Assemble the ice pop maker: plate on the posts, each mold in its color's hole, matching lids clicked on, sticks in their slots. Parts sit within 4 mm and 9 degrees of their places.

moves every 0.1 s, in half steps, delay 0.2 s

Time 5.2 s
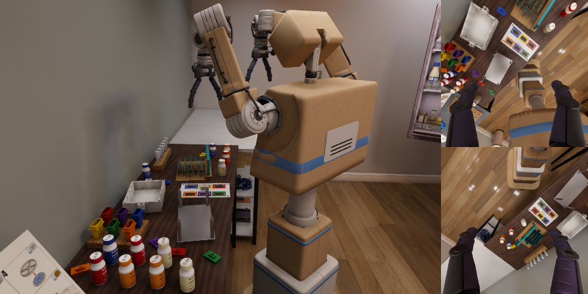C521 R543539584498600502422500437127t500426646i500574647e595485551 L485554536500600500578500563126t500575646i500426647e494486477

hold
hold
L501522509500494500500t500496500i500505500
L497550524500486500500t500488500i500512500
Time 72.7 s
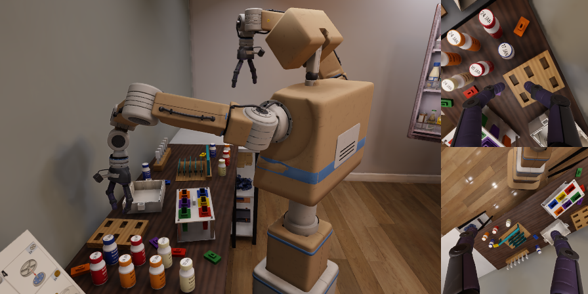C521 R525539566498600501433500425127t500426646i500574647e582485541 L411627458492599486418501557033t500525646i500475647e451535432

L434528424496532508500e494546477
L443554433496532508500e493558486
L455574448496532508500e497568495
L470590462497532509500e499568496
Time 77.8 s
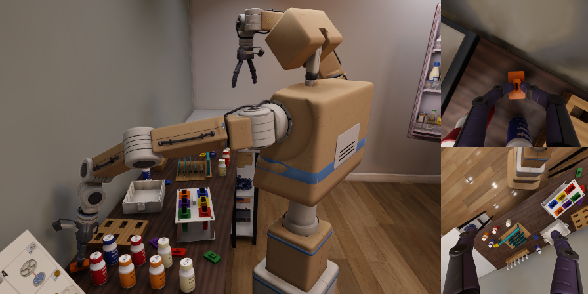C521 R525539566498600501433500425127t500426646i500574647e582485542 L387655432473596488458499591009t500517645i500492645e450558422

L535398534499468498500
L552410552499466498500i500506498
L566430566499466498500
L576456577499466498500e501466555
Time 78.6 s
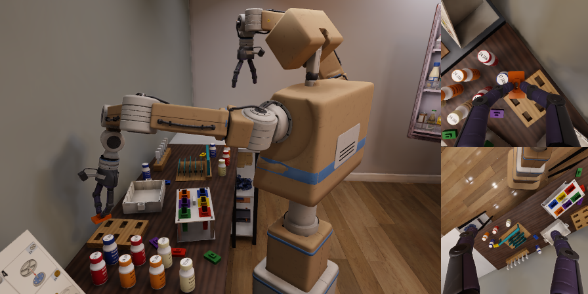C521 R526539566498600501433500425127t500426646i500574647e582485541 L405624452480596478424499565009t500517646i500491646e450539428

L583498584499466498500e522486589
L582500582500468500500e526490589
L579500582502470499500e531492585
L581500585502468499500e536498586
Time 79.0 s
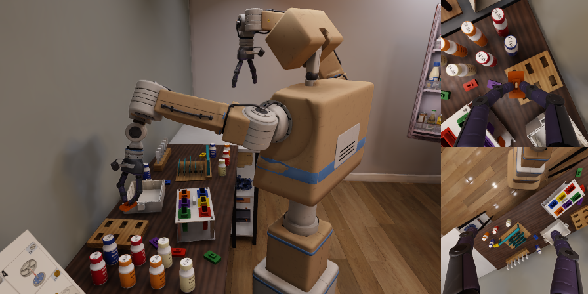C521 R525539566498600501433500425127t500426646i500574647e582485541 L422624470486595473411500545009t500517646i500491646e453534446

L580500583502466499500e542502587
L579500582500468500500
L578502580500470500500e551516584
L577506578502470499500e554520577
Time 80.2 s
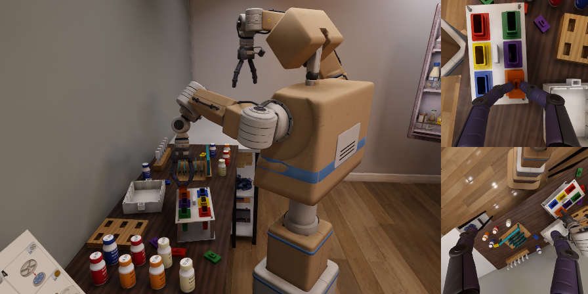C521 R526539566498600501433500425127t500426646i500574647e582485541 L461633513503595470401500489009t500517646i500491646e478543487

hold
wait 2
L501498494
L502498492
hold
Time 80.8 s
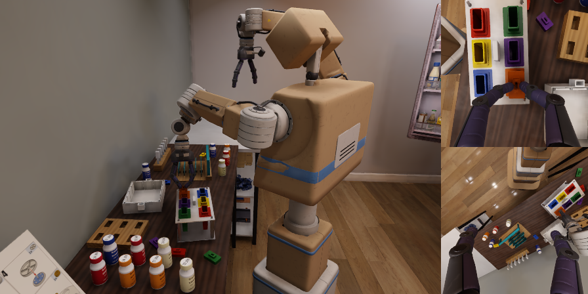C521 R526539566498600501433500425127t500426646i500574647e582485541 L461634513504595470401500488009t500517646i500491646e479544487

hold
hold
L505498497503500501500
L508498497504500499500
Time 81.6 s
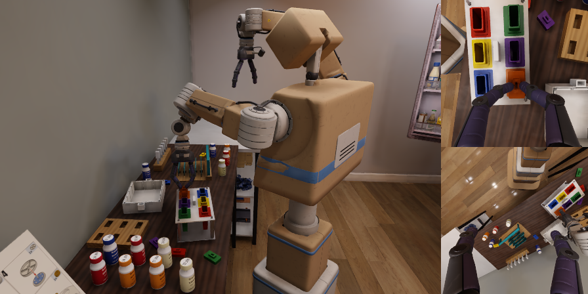C521 R526539566498600501433500425127t500426646i500574647e582485541 L462634513504596473401500488009t500517646i500491646e476543485

L505510497
L504512495
L504514495
L504520495i500508497
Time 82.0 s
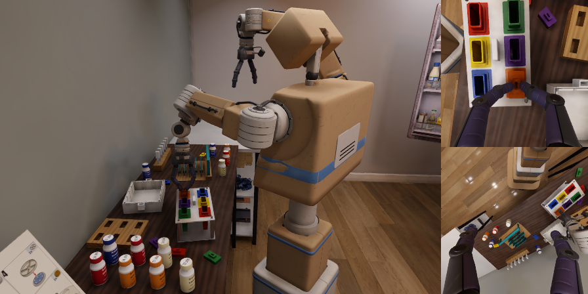C521 R526539566498600501433500425127t500426646i500574647e582485541 L462637513504596473401501488009t500517646i500491646e476544485

L505524497i500507498
L504528495
hold
hold
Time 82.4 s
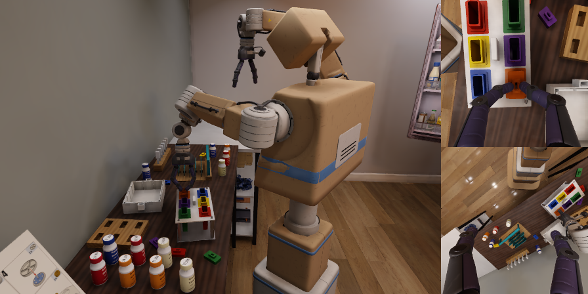C521 R526539566498600501433500425127t500426646i500574647e582485542 L462637513503596473401499488009t500517645i500491645e477545485

hold
hold
L504518495t500496500i500505499
L504508495t500499500i500502500
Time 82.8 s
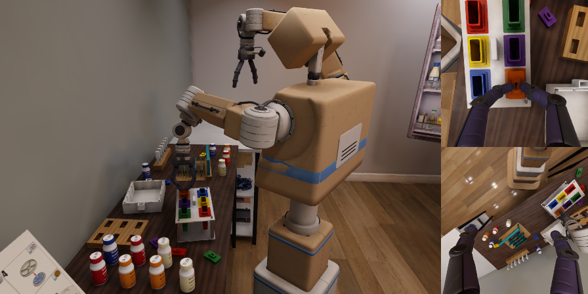C521 R526540566498600501433500425127t500426646i500574647e581486542 L462637513502596473401499488009t500516644i500491645e477545486

L504504495t500501500i500499500
L504496495t500504500i500497500
L504476492501498497500
L501456487502494499500t500502500
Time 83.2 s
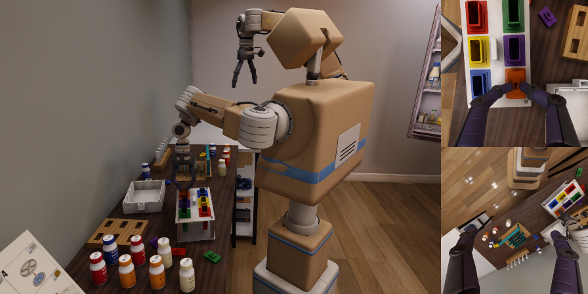C521 R525540566498600501433500425127t500426646i500574647e581486541 L462637513503596473401500488011t500517644i500490645e476545485

L496452476504492499500t500499501i500494501
L486460458506488501500t500499501i500493501
L479470440506484501500t500500501i500494501
L470478424508480502500i500496501
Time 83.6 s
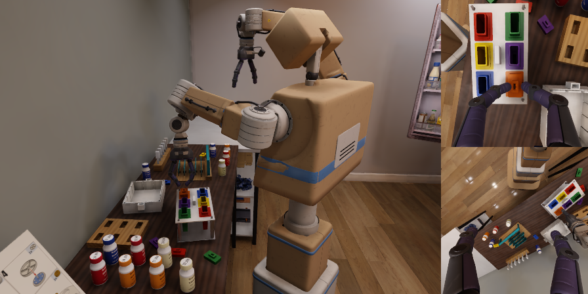C521 R526539566498600501433500425127t500426646i500574647e582485541 L461630510505597475401501484017t500519645i500486645e472539481

L465484413509478503500
L462490405509476503500t500501500e447484386
L462498400509476503500
L464508404509476503500
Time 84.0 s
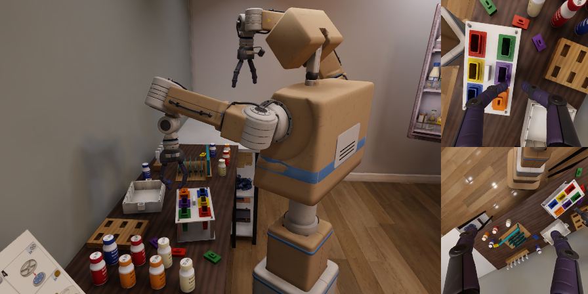C521 R526539566498600501433500425127t500426646i500574647e582485541 L454626493506598482405500469022t500520646i500481646e459534461

L463524406509474503500
L466542414508474504500
L474564429509476506500
L480580446507476507500
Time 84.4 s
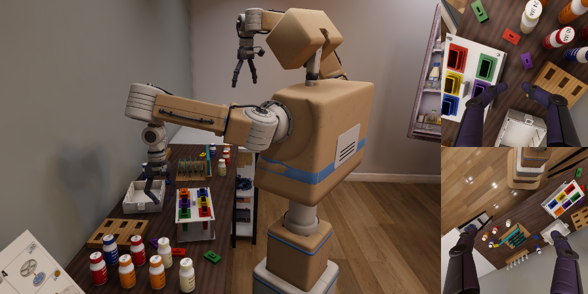C521 R526539566498600501433500425127t500426646i500574647e582486541 L445630474506599491412501452023t500520646i500481647e451535436

L488588465507476507500
L494586477507478507500
L499572488507482507500
L501554494504488507500
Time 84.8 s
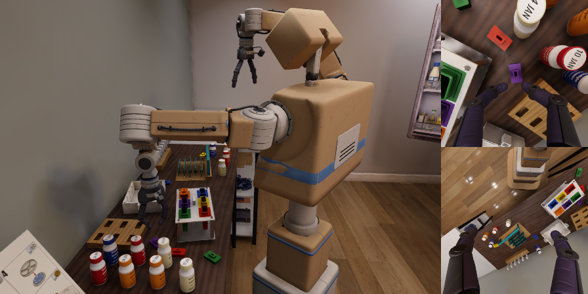C521 R525539566498600501433500425127t500426646i500574647e582486541 L441648463503600497422500437023t500520646i500481647e450545423

L503526501502494503500
L503506501
hold
hold
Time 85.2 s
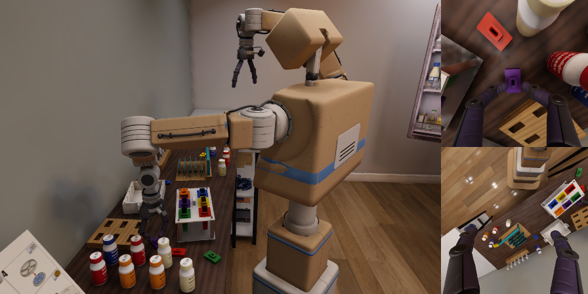C521 R525539566498600501433500425127t500426646i500574647e582486541 L440658462500600500427500432023t500520646i500481647e450552422

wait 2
L504496502
L503496505
L503496505
hold
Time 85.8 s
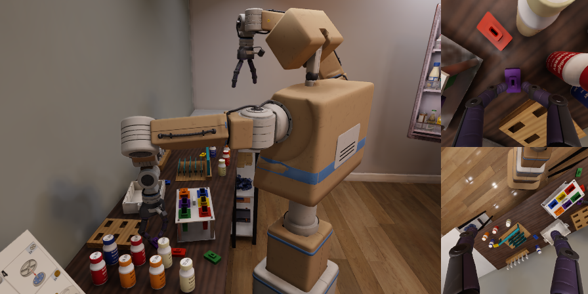C521 R525539566498600501433500425127t500426646i500574647e582486541 L440658462500600500427500432023t500520646i500481647e450552422

hold
L504508499
L507518500502500499500
L506516501
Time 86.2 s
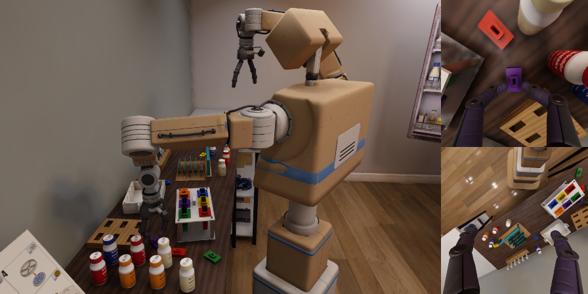C521 R525539566498600501433500425127t500426646i500574647e582486541 L440658463500600500427500432023t500520646i500481647e450552422

L504510499
hold
hold
hold
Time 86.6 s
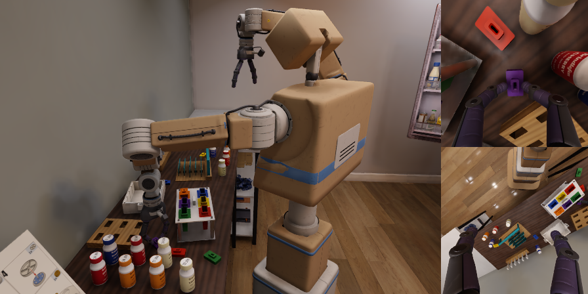C521 R525539566498600501433500425127t500426646i500574647e582486541 L441661463500600500427501432023t500520646i500481647e450555423

Lt500496500i500505500
hold
Lt500496500i500502500
Lt500495500i500500499
hold
Lt500494500
Lt500494500i500501500
Lt500494499i500500501
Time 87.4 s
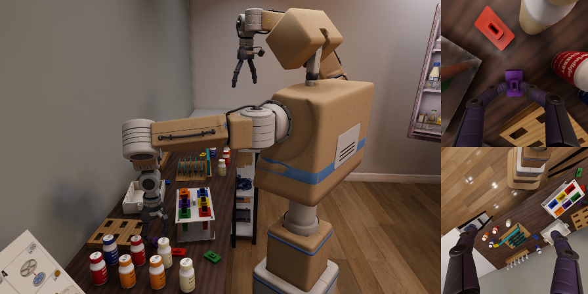C521 R525539566498600501433500425127t500426646i500574647e582486541 L441661463500600501427501432019t500516646i500481647e450555423

Lt500493499i500501500
Lt500493499
Lt500498499i500504499
Lt500495497i500512496
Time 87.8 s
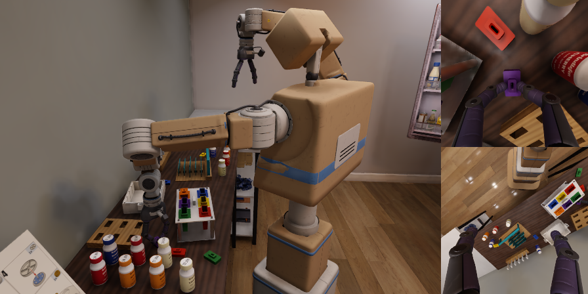C521 R526539566498600501433500425127t500426646i500574647e582486541 L441661463500600501427501432015t500511646i500479647e450555423

Lt500492496i500518494
Lt500489495i500519493
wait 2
L502486499
L502458499
L504430502501506502500
L508412504500518500500
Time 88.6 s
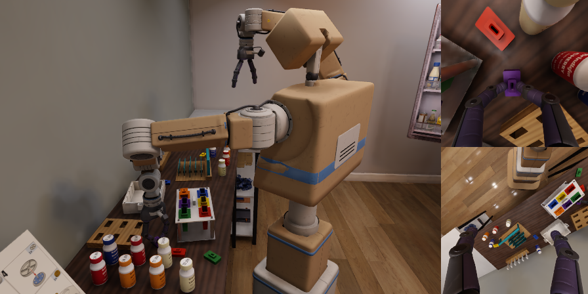C521 R525539566498600501433500425127t500426646i500574647e582486541 L441660463500600501427501432014t500510646i500479647e450554423

L512402511498526501500
L519402521498530501500
L526408535497530499500
L536424550499530498500
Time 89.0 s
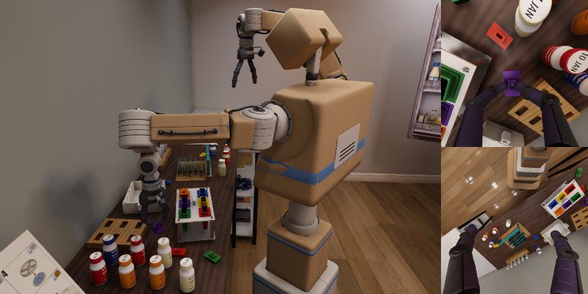C521 R526539566498600501433500425127t500426646i500574647e582486541 L442644464500600501420500440014t500510646i500479647e450546418

L549444566499530498500
L557466575499530498500e503470575
L561482580500530500500
L557496575500528500500
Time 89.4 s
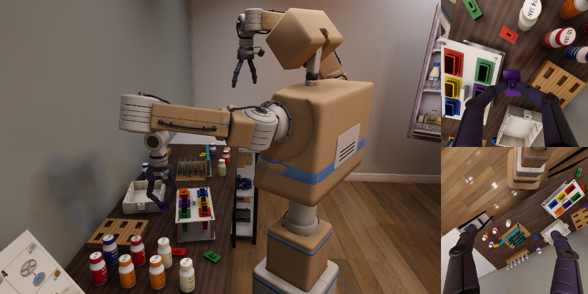C521 R525539566498600501433500425127t500426646i500574647e582486541 L449628474500600501409500459014t500510646i500479647e450537425

L551508565500524500500
L538518549500520500500
L527526533502516499500
L517532518502512499500
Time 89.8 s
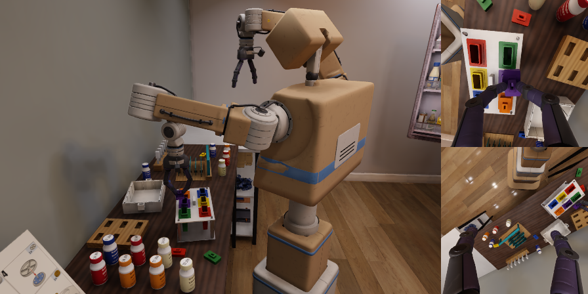C521 R526539566498600501433500425127t500426646i500574647e582486541 L460627490500600500402500478014t500510646i500479647e452535442

L507528507500508500500
L504512502
L503500501
hold
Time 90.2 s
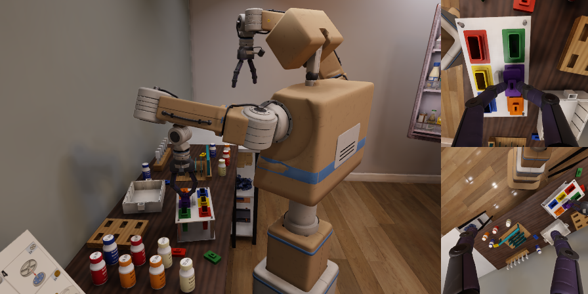C521 R525539566498600502433500425127t500426646i500574647e582486541 L463634495500600500401500488014t500510646i500479647e453539449

hold
L500498500
L496498501503500501500
L497500499
L501502497
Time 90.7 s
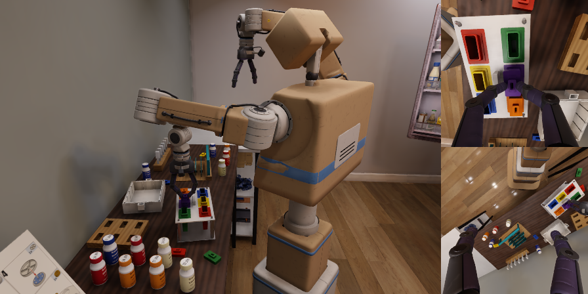C521 R526539566498600501433500425127t500426646i500574647e582485541 L463634495500600500401500488014t500510646i500479647e453539449

L503508498
L503510501
L503512501
L504512499
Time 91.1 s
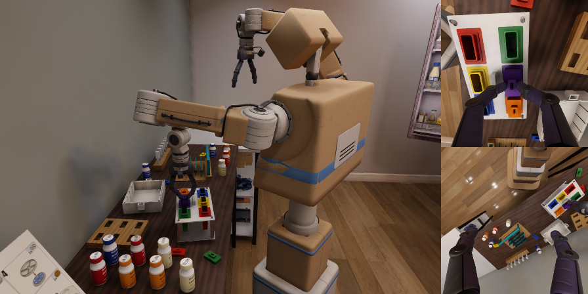C521 R525539566498600501433500425127t500426646i500574647e582486541 L462636495500600501401500488014t500510646i500479647e452540448

L504512499
L503518498
L503522498
L503528498
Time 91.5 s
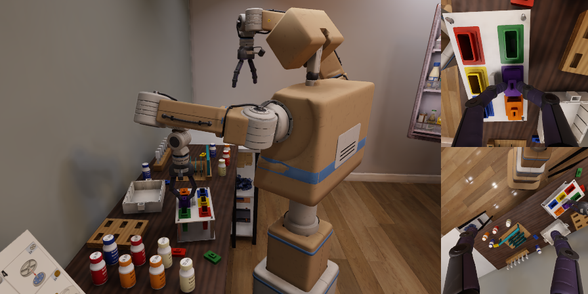C521 R526539566498600502433500425127t500426646i500574647e582485541 L462637495500600502401500488014t500510646i500479647e452542448

hold
hold
hold
L504516499t500491496i500518495
L504506499t500499499i500511498
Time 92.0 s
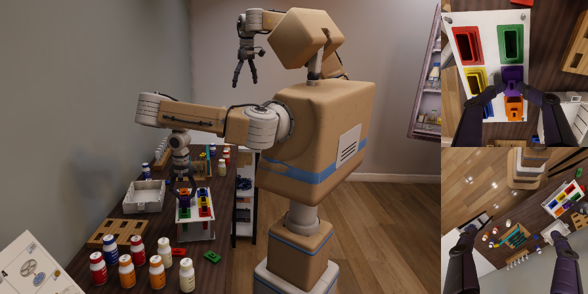C521 R526539566498600501433500425127t500426646i500574647e581486541 L462638495500600502401500488015t500510645i500479646e452542448

L504500499t500507500i500504500
L503494498t500510501i500501501
L503482498t500510501
L503470498t500506501
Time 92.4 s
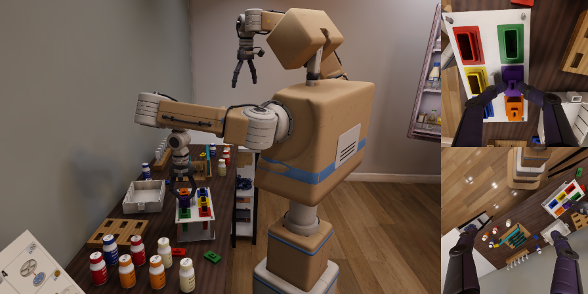C521 R525540566498600501433500425127t500426646i500574647e581486541 L462638495501600501401501488015t500512645i500481646e452542448

L503464498t500501500
L503470498
L504480499
hold
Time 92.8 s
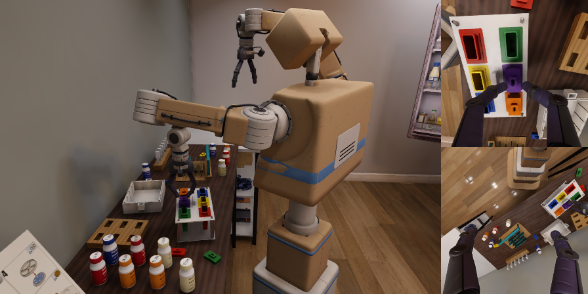C521 R526539566498600502433500425127t500426646i500574647e582486541 L462633495500600501401500488025t500521646i500480647e452539447

hold
L503498501
hold
B501499505
B503496514
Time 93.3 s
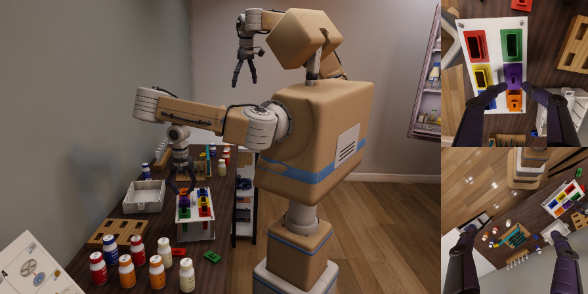C521 R525539566498600501433500425127t500426646i500574647e582486541 L462631495500600501401500488024t500521646i500480647e452538447

B506492525
B508489535
B510487544
B513485554
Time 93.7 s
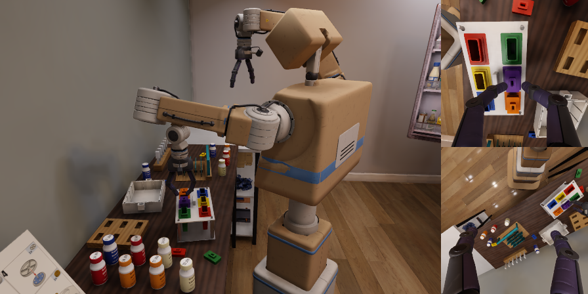C521 R522539566498600502436500423127t500426646i500574647e580486544 L462631492500600501401500484024t500521646i500480647e454538444

B515483561
B516481567
B518479573
B519478578
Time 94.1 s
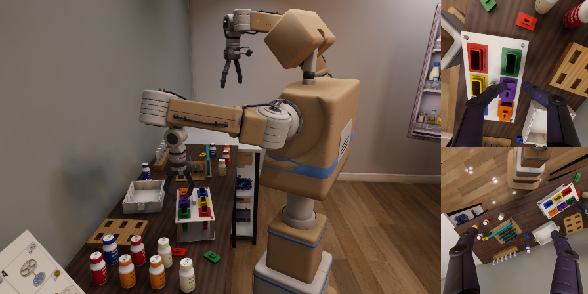C521 R510539565498600501449500414127t500426646i500574647e569486552 L461631484500600501405500469024t500521646i500480647e460538435

B519477580
B520477582
B520477582
B520477581
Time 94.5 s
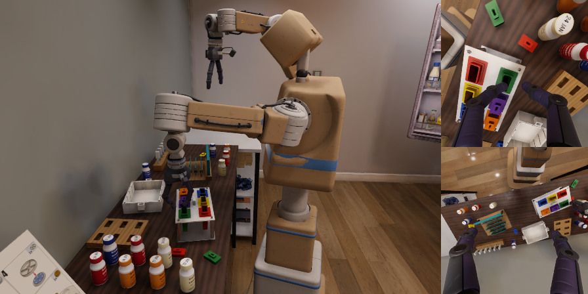C521 R491539561498600501469500405127t500426646i500574647e553486561 L462631470500600501414500449024t500521646i500480647e473538422

B519478577
B518479573
B517480570
B515482563
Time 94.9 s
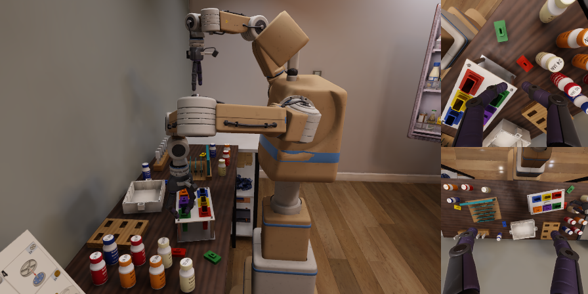C521 R473539552498600500492500400127t500426646i500574647e533486567 L466631457499600501428500430024t500521646i500480647e488538413

B513484555
B511486546
B509489537
B506492527
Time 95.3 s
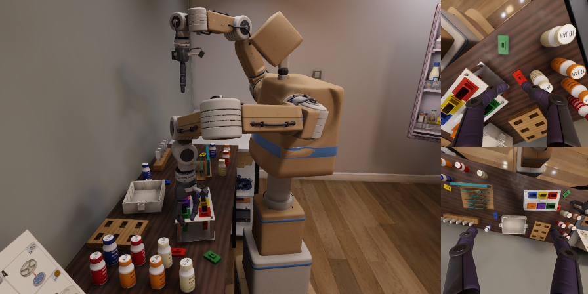C521 R461539542498600500511500401127t500426646i500574647e517486568 L472631448499600501443500418024t500521646i500480647e502538408

B504495517
hold
hold
L504496502 B500500500
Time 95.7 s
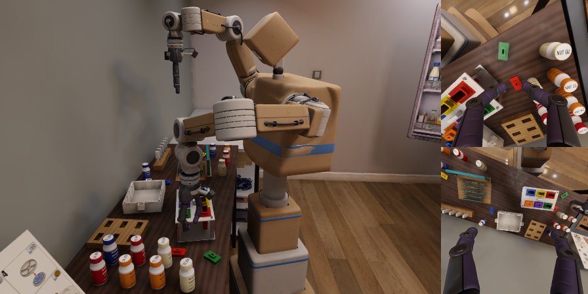C521 R456539537498600500520500402127t500426646i500574647e510485567 L475631444499600501450500413024t500521646i500480647e508538407

L514494503500502500500
L524494503500504500500
L541506504500508500500
L554524505500510500500
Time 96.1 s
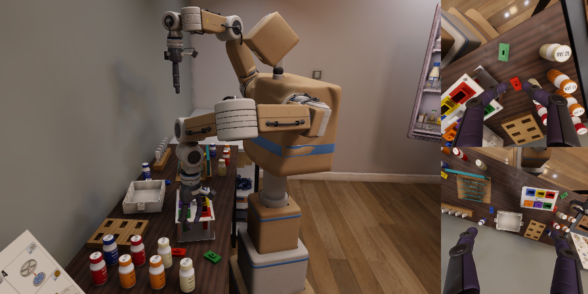C521 R456539537498600499520500402127t500426646i500574647e509485567 L476631444499600501450500413024t500521646i500480647e508538407

L557550505499512498500
L551572504499514498500
L537584504499514498500
L519582504498514501500
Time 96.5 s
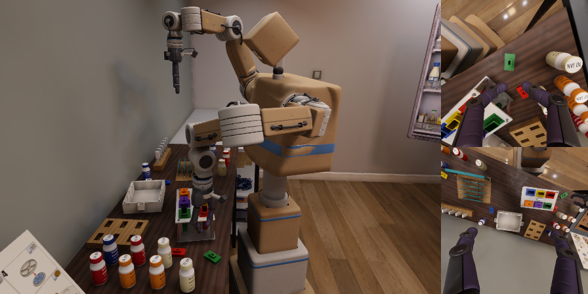C521 R456539537498600499520500402127t500426646i500574647e509485567 L486636444499600501444500417024t500521646i500480647e511541403

L512572504498512501500e491546511
L505548504
L502524503500502500500
L501506502
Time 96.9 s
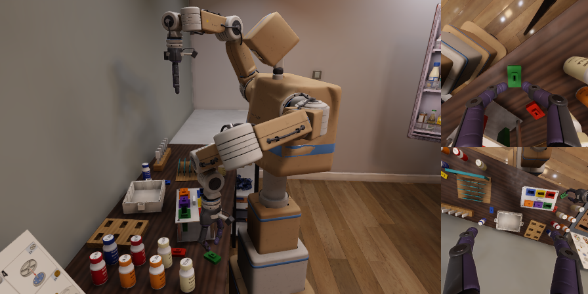C521 R456539537498600499520500402127t500426646i500574647e509486567 L491654444500600500436500423024t500521646i500480647e509553405

hold
hold
L501506502500502500500
L501516502
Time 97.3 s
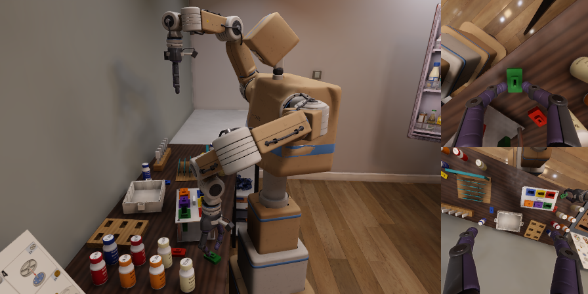C521 R456539537498600499520500402127t500426646i500574647e510486567 L491658444500600500436500424024t500521646i500480647e509555405

L501518502
L501512504501500502500
hold
L501498502
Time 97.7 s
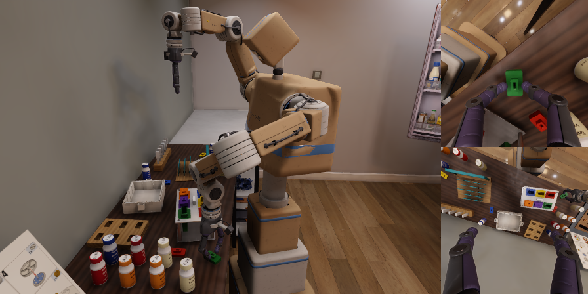C521 R456539537498600499520500402127t500426646i500574647e510486567 L491661444500600500435500424024t500521646i500480647e508557406

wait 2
Lt500495500i500506499
hold
Lt500495500i500502500
Lt500495500i500500499
